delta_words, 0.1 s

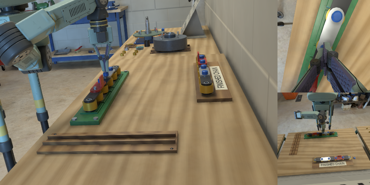R -155 283 1120, 0 100 0, 98 0 20, 0. Base. Camera 380, -3 33 94, 100 9 0

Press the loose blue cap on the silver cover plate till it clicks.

R down 6
